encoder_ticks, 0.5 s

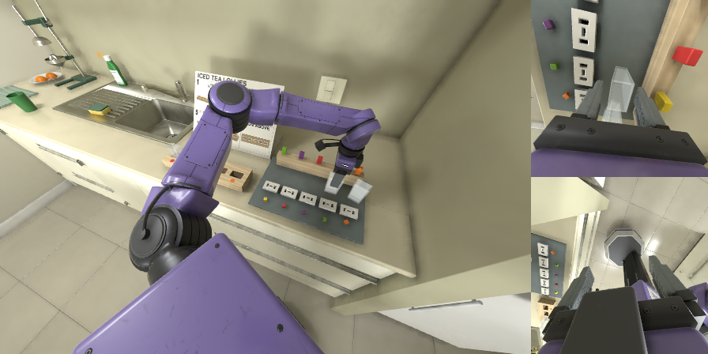R joints 150 63 74 120 79 139 -138, 327 -233 319, 0 0 -100, -57 -82 0, 94. L joints 113 34 62 87 83 93 132, 560 173 88, 0 0 -100, 91 41 0, 52. Torso joints 755. Head 46 50. Camera 103 56 567, 44 47 -77, 72 -69 0
3755,2769,2884,3417,2948,3634,475,94,3336,2438,2754,3032,2990,3101,3551,52,755,2575,2616

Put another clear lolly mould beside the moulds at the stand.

3756,2769,2885,3418,2948,3634,476,94,3351,2443,2754,3036,2993,3116,3536,27,755,2575,2616
